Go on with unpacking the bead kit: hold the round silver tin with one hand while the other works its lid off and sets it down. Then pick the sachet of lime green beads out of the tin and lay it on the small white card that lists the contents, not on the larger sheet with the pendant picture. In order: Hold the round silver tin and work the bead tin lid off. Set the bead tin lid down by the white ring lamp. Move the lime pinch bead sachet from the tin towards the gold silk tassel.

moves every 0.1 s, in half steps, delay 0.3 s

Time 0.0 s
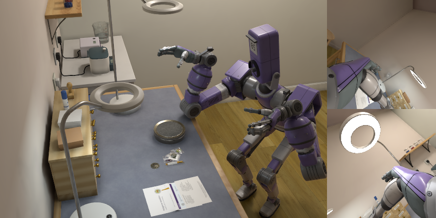C533 R511668617435506424429460558096t515488623i521606624m504606625r487607622e539748634 L587692526400500508508497600096t515512623i521394624m504394625r487393622e665756521

hold
R502494502e507494489 L502494500e488502506
R503480503e521482472 L502480502e472500516
R503462503e531466464 L502462502e463490527
R503448503500500502500e537454463 L503448503e460476532
R502442500e537446465 L502442500500500502500e460468532
R500450500e530452474 L500450500e469470528
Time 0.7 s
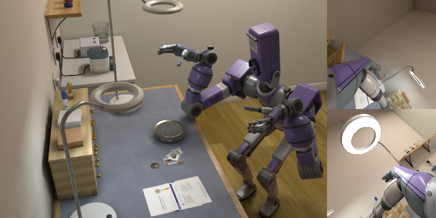C533 R511665618435506424429460558096t515488623i521606624m504606625r487607622e541746631 L587689527400500508508497600096t515512623i521394624m504394625r487393622e662756522

R498458498e529458482 L498458500e476470525
R498462500e528464484 L498462500e480472526
R498462498e531462482 L498462498e477472528
R497466497e533464481 L498468498500500498500e476476532
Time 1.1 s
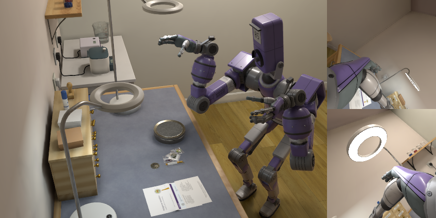C533 R512653618435506424429459558096t515488623i521606624m504606625r487607622e548735624 L588678527400499508508497600096t515512623i521394624m504394625r487393622e654750528

R497478497500500498500e537474482 L497480497e479486538
R497494497e529488482 Le478498532
Re515498489
hold
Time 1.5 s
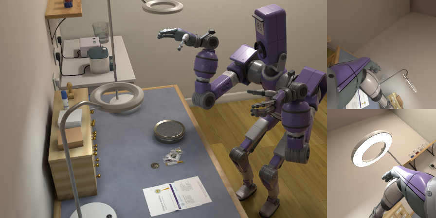C533 R511646618435506424429459558096t515488623i521606624m504606625r487607622e554727621 L588670527400500508508497600096t515512623i521394624m504394625r487393622e649744534

L500498500
hold
hold
Li499500500m500508500r500503501
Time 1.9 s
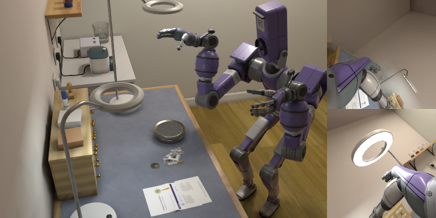C533 R511646617435507424429460557096t515488623i521606624m504606625r487607622e558726618 L587670526400500508508497600096t515512623i521394624m504394625r487393622e647744539

Li497500500m500530494r500525500
Li495500500m501552474r501555484
Li495500500m502550454r502558458
Lm502528458r502536447
Lr501510466
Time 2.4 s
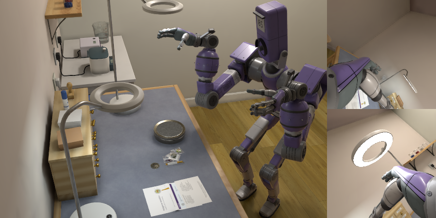C533 R511646617435506424429459558096t515488623i521606624m504606625r487607622e558726618 L587670526400500508508497600096t515512623i520394624m504400625r487396622e647744539

Lr501501485
hold
Lr500500497
hold
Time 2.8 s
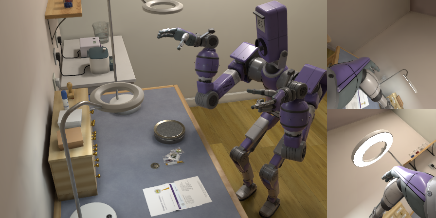C533 R511646617435506424429459558096t515488623i521606624m504606625r487607622e558726618 L587670526400500508508497600072t515512623i515395624m506456576r489460571e647744539

hold
Lt500508497i507489496m499504502r500502503
Lt500509497i508492497m499499506r500499507
Li507494498m499497508r499499507
Li504495497m500497508r499498508
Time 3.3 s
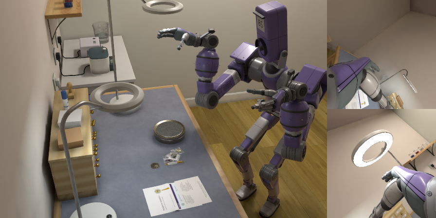C533 R511646617435506424429459558096t515488623i521606624m504606625r487607622e558726618 L587670526400500508508497600072t515512623i515395624m506456575r490460566e647744539

Li502494497m500496508r499497508
Li501494497m500495508r499497508
Lm500495508r500496508
Li500495497m500494508r500496508
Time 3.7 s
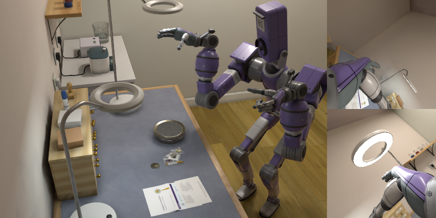C533 R511646617435506424429459558096t515488623i521606624m504606625r487607622e558726618 L587670526400500508508497600086t515521620i524384620m505455583r489459574e647744539

Li500495496m499494507r500495507
Li500495496m500493507r500494507
Li501495496m500492507r500494507
Lm500492507r500493507
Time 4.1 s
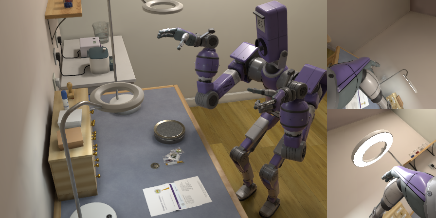C533 R511646617435506424429459558096t515488623i521606624m504606625r487607622e558726618 L587670526400500508508497600092t515521619i525379617m505449594r489455585e647744539

Rt500494498m500509499r500495500 Lm500491506r500493506
Rt501485493i501496501m500514496r500486503 Li500495496m500491506r500492506
Rt501486494i501486504m500514496r498485503 Li500495496m500490505r500492506
Ri503485504m500514495r496485502 Li500495496m500490505r500491505
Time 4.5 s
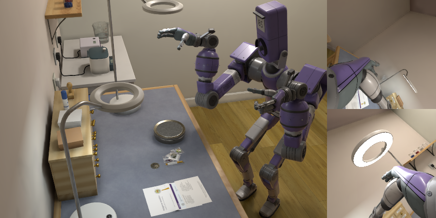C533 R511646617435506424429459558096t515488623i521606624m504606625r487607622e558726618 L587670526400500508508497600096t515521619i525377616m505440603r488447595e647744539

Ri503485502m500512494r497485500 Li501495496m500489504r499490505
Ri502485502m500511495r499485500 Li501495496m500489503r499490504
Ri500485501m500508497r501486499 Li501495496m500488503r499490504
Ri499485499m500505498r502486498 Li500495496m500488502r500489503
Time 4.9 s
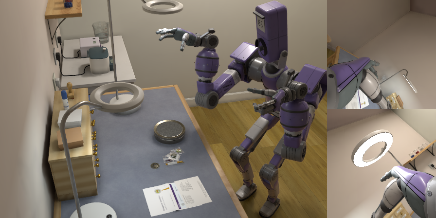C533 R511646617435506424429459558096t516474617i523594628m504624621r485590625e558726618 L587670526400500508508497600096t515521619i525375615m505427611r488437602e647744539

Ri499485499m500505497r502486497 Li500495496m500488501r500489502
Ri499486498m500505497r502487496 Li500495496m500487501r500489502
Ri498486497r502487495 Li501495496m500487500r500492502
Ri498486496r502488495 Li501495496m500487499r500494502
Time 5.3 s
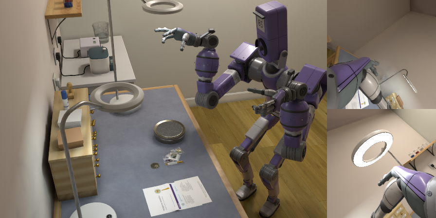C533 R511646617435506424429459558096t516475618i524574629m504636616r485571623e558726618 L587670526400500508508497600096t515521620i525374613m505412615r487423608e647744539

Ri498488496r502488494 Li500495496m500487498r500496502
R498504498i499491496r502489493 L496502501i500495496m500489499r500496502
R493518486506494499500i499494497r501489493e492516517 L479510503498504498500i500495496m500492499r500496502
R485534474513486497500i500496497r501490492e481530539 L459520507497510497500i501495496m500494500r500496502
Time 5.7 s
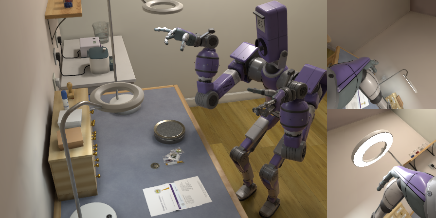C533 R511646617435506424429459558096t516475618i522555626m504641613r488554618e558726618 L587670526400500508508497600096t515521619i525370611m505395615r487411611e647744539

R479550465519480496500i500496497r500490492e475540558 L444528512495516497500i501495495m500495500r499496502
R478558460521476497500i500496497r500491491e474546570 L438534519493518496500i501496495m500496500r499496501
R481564459524474495500i499496497r502492491e474546578 L442542528491518496500i500496495m500496500r500496501
R483568459526472496500i499497497r502493491e478540579 L448546538490520498500i500495494m500496500r500496501
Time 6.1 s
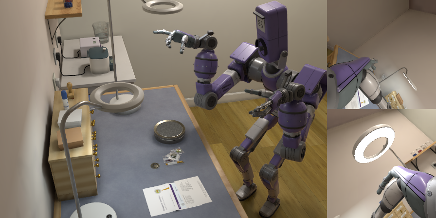C533 R509649614439510422426458552096t516474617i521545621m504641613r490539608e557729622 L583672527401501511511498599096t515521619i526364606m505383614r487406613e646746540

R484572462526472496500i499497497r501496493e490538563 L451552544491520496500m500496500r500496501
R486574464526472496500i500498497r500498494 L453554547491520496500m500496500r500496501
R489572469526474496500i500498497r500499495 L453552545491520496500m500496500r500496501
R490576471526472494500i500498497r500500496 L449556544491522496500m500496500r500496501
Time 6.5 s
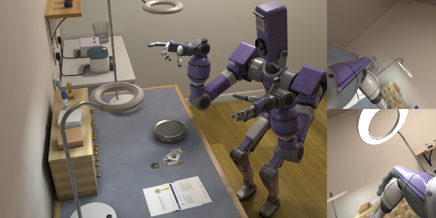C533 R506663605454526415417453530096t516474617i520540617m504641613r491528597e552738637 L571681533403505524525504597096t515521619i526359599m505377614r487400615e647752545

R491576477524472493500i500497496r500500496 L448556542491522494500m500496499r500496500
R492576480524474495500i500498496r500500496 L448554540491522494500m500496499r500495500
R494578482526474496500i500498496r500500496 L448558540491524494500m500496499r500495500
R497576487526474496500i499498496r500501496 L448556538491522496500m500496499r500496500
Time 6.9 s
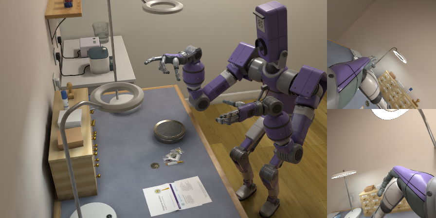C533 R504680598473544414412453504096t516474617i520537613m504641613r491526589e552745645 L561692544408510538539509592096t515521619i526356597m505371614r487395616e649758550

R497578493526472496500i499498496r500501496 L450560540491522496500m500496499r499496500
R497578497526472496500i500498496r500501496 L452560540491524496500m500496499r499496500
R498576500526474496500i500498496r500501496 L454562539491524494500m500496499r500496500
R500576502526474496500i500498496r500501496 L455562537489522493500m500496499r500496499
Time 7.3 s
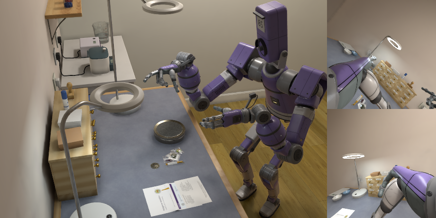C533 R503697595491560420412458479096t516474617i520534607m504641613r491526584e553749652 L550705553416517552554513583096t515521619i526356597m505366613r487389616e650760553

R498578508526474494500i500499496r500501496 L456564539489522495500m500496498r500495499
R497576512526474494500i500499496r500501496e497502522 L456564539489524495500m500495498r500495499
R499574514524474495500i500499496r500502496e498500520 L459564536491524494500m500495497r500496499
R498574518524472495500i500499496r500502497e497498522 L462566534491522494500m500496497r500495498
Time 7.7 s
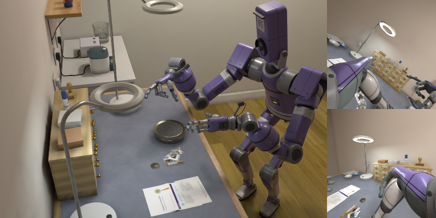C533 R504714595507574433418467454096t516474617i519531602m504641613r491528578e553751658 L540718562427524564568517571096t515521619i526356597m505360611r486383616e650760553

R497572524526474496500i500500496r500502497 L466562533491522496500m500495496
R496566526526476496500i500500496r500502496 L468558532491520496500
R497556524521478497500i500500496 L473552527491518496500m500497498
R497546522517482498500i500500496 L479546522493516496500m500497498
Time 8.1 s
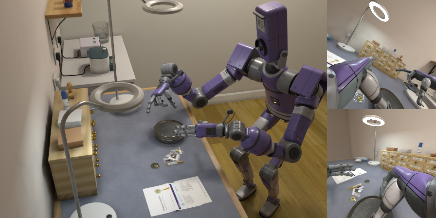C533 R504730599522584450428480434096t516474617i519530597m504641613r491530573e553751663 L532732570440531574580519557096t515521619i526356597m505354608r486377614e647757551

R498538518513486497500i500500496 L482538516495512497500m500497497
R496528516511488496500i500500496 L484530515495510497500
R498516510i500500496 L492518508
Ri500500496 L497506503498502500500
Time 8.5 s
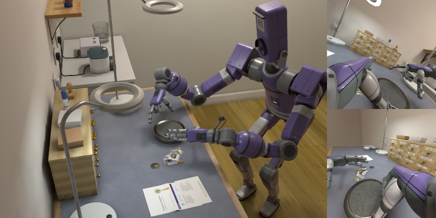C533 R504743604531590468439493421096t516474617i519530591m504641613r491532569e551749668 L526744576451537579587520544096t515521620i526356597m505349604r486374613e642755552

Ri500501496
Ri500501496 L500498500
R498502498i500501496 L498502500
R500520490502500500500i500501496 L490518506
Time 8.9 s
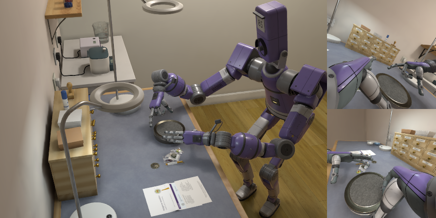C533 R503747607534590474443498418096t516474617i519530586m504641613r491532569e551748669 L524748578456540580590519540096t515521620i526356597m505347602r486374613e639754553

R500538482i500501496 L478536514
R503546476i500501496 L473544521
R510538476i500501496 L474538523500500498500
R515524479i500502497 L481526522
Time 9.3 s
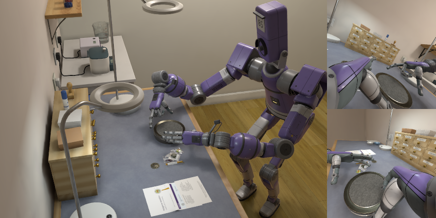C533 R503750606534591475443499418096t516474617i519532579m504641613r491532569e551749669 L523750579456540580590520540096t515521620i526356597m505347602r486374613e639754554

R518512484i500502497 L485514523
R515504489i501502497 L490506518
R510504492t500498499 L493504515
hold
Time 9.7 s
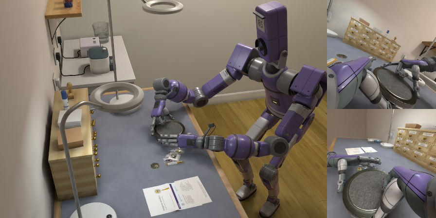C533 R505756601534591475443499418096t516474617i519533575m504641613r491532569e554752667 L518757583456540581590519539096t515521620i526356597m505347602r486374613e635755559

R502500498t501497498 Lt501500500
Rr499500499 Lt502499500
Lt504498501
Rt500501501m501491506 Lt504496502
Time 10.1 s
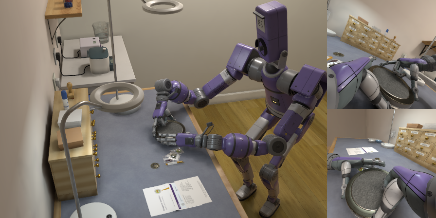C533 R507757600534591475443498418096t516473617i520535572m504641613r491532569e555754667 L517758586456540581590519539096t515522619i526356597m505347602r486374613e633755561

Rt499506503m501490506 Lt504496502
Rm501487508r500500501 Lt504496501
Rt499508504m501486508 Lt504496501
Rt499512506m502486508 Lt504497501
Lt504499501
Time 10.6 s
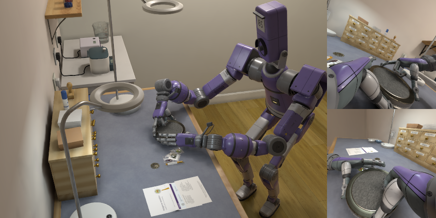C533 R507757600534591475443498418096t517472616i520535572m503639614r490532568e555754667 L517758587456540580590519539096t518521619i526356597m505347602r486374613e633755561

Rt499509504 Lt503501500
Rm503485508 Lt503503499
Rt498507503 Lt503502499
Lt503500500
Lt501497501
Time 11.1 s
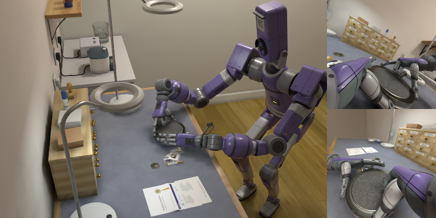C533 R507757600534591475443498418096t517475618i520535572m503637615r490532569e555754667 L517758586456540580590519539096t522523619i526356597m505347602r486374613e633755561

Lt500495502
Lt501493503
Lt498495502r501507504
Lt499495503r501513506
Lt499487505r501514506
Lt500487505r502514506
Lt498487505r502514506
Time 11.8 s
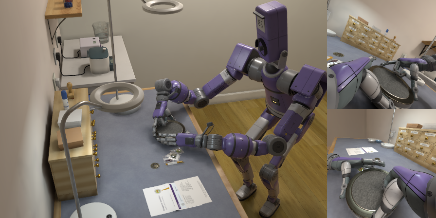C533 R507757600534591475443499418096t517475618i520535572m504637615r490532569e555754667 L517758586456540580590519539096t523522619i526356597m505347602r486377615e633755561

hold
hold
Lr503514505
Lt499489504
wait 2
R505502495
R510502494
R510500494
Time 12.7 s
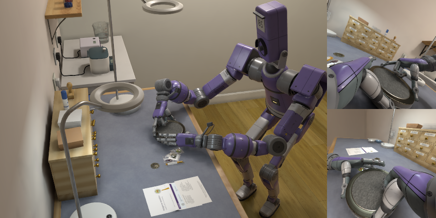C533 R507757600534591475443499418096t517475618i520535572m503637615r490532569e555754667 L517758586456540580590519540096t523521620i526356597m505347602r486379616e633755561

R507500495498498502500 L499502504
R505498495495498503500
R505496497495498503500 L499504504
R503494497495498505500
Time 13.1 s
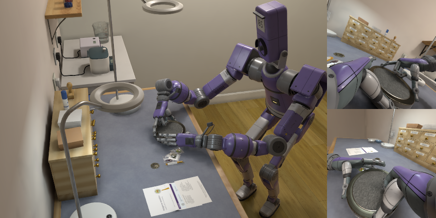C533 R508757599534591475443499418096t515475618i520535572m502638614r490532569e555754667 L517758586456540580590519540096t523522619i526356597m505347602r486379616e633755561

R503494497495498505500 L497506505
R503494497495498505500
R503492497493498505500
R503492497493498505500
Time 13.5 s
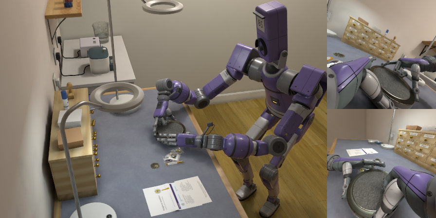C533 R508756599532591473443496418096t515475618i520535572m501637615r490532569e556755667 L517758586456540580590519540096t523522619i526356597m505347602r488379615e634755561

R503492497494498507500
R503492495494498507500
R501492494
hold
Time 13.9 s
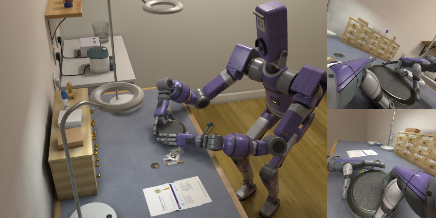C533 R508755599531591471443494418096t516475618i520535572m500637615r490532569e556755667 L517758586456540580590520540096t523522619i526356597m505347602r489379615e634755561

R503494497495498503500
R503496497
hold
hold
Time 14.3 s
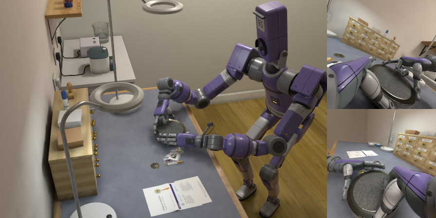C533 R508754599530591471443492418096t516475618i520535572m499636615r490532569e556755668 L517758586455540580590520540096t523522619i526356597m505347602r490379615e634755561

R503494497
R501492496495498505500
R501490496
R503490497
R503488497495498505500
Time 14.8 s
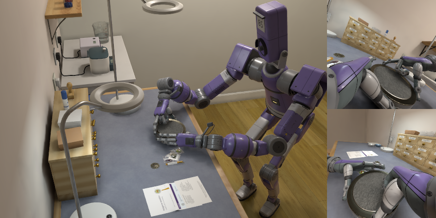C533 R508754599530591470443492418096t516475618i520535572m499636615r490532569e556755668 L517758586455540580590520540096t523522619i526356597m505347602r490379615e634755561

R501488496
Rr501500499
Rr501501499
hold
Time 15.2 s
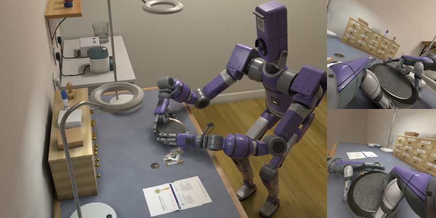C533 R508753599529591469443490418096t516475618i520535572m499636616r490532569e556755668 L517758586455540580589520540096t523521619i526356597m505347602r490379615e634756561

Rr501501500 L499506504
Rm508487507r501500501
R500500498498498500500
R500506498500498498500 L499504504
R498510498500498498500
R500510498503498497500 L499502504
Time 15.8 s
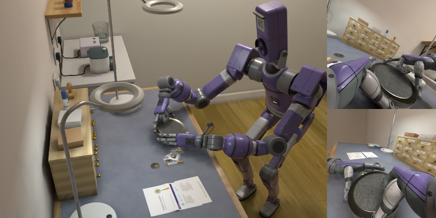C533 R508752599528591469443490418096t515475617i520535572m498636616r492533569e556755668 L517758586455540580589520540096t523520620i526356597m505347602r490379615e634756561

R500512498503498497500r499499500
R500512498505498497500r497499500 L499500504
R500514498505498495500m505485508r497499499 L499498504
R500514498505498495500r499500500
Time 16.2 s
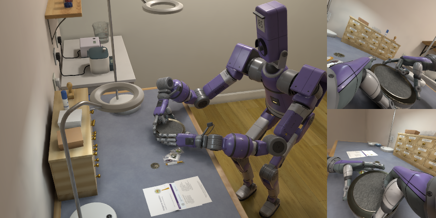C533 R508754599531591471443493418096t515475618i520535572m500637615r492533569e556754667 L517758586456540580590519540096t523520620i526356597m505347602r487380616e633755561

Rt500506503m503484509r501500500
L499496506
hold
hold
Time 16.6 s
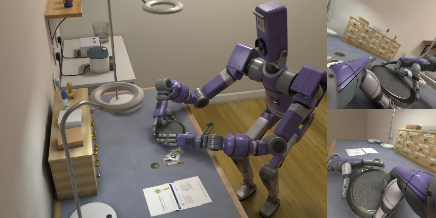C533 R507756600534591474443498418096t515475618i520535572m502637614r489532569e555754667 L517758586456540580590518540096t524520620i526356597m505347602r483381616e634755561

Lt497506497r498488493
Lt497509495r498487492
Lt497511494r497488492
Lt497507496r499495497
Lt497499501r501501501
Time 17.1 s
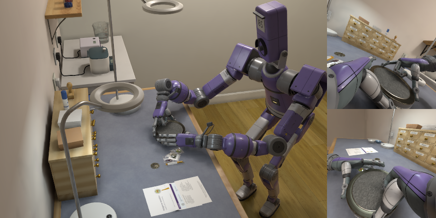C533 R507757600534591475443498418096t516475618i520535572m502637615r490532569e555754667 L517758586456540580590518540096t522523618i526356597m505347602r483376614e633755561

Lt496494504r503503503
Lt496493504r503503503
Lt497496502
Lt498499500
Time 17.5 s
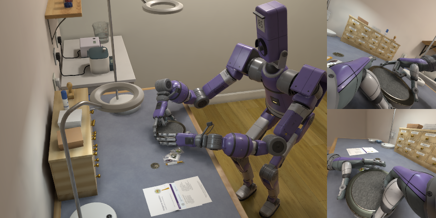C533 R508757599534591475443498418096t517475618i520535572m503637615r490532569e555754667 L517758587456540580590519540096t518529615i526356597m505347602r482369609e633755561

hold
Lt499498500
Lt495494502
L498500500500502500500t492490503
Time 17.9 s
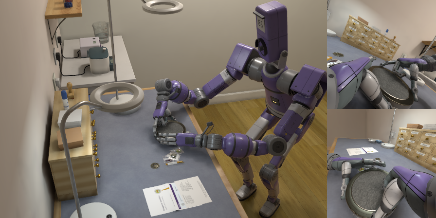C533 R508757599534591475443498418096t517475618i520535572m503637615r490532569e555754667 L517758587456540580590519540096t516524618i526356597m505347602r484371612e633755561

L497502497500508500500t495490504
L493502494500516502500t498492503
L489502493499522504500t499496502
L489502495499524504500t498499500e462462498
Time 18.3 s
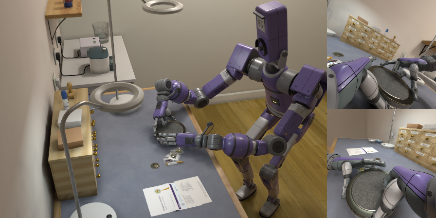C533 R508757599534591475443498418096t517475618i520535572m502637615r490532569e555754667 L517758587457540581591518538096t512522618i526356597m505347602r484371612e633755561

L490500498500522502500t497501499e462460496
L493500496500518502500t496502499e465462500
L494500501500516502500t497503499e468466505
L496500501497514503500
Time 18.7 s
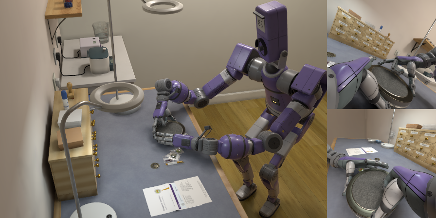C533 R507757599534591475443498418095t518476618i520535572m501637615r490532569e555754667 L516758586470540587595520524096t513523618i526356597m505347602r484371612e627750561

Lt493499500
Lt490495500
L498502498500500500500t488491502
Lt490490503
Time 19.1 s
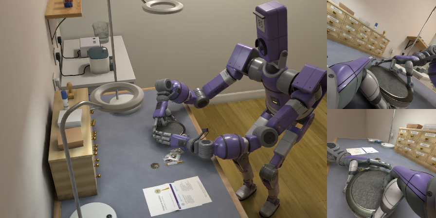C533 R508757599534591475443498418095t518475618i520535572m503637615r490532569e555754667 L515758587479540589597521514096t514526617i526356597m505347602r484371612e621743562

Lt495493503
Lt504499501r502507504
Lt505500501r503513507
Lt507498502r502513507
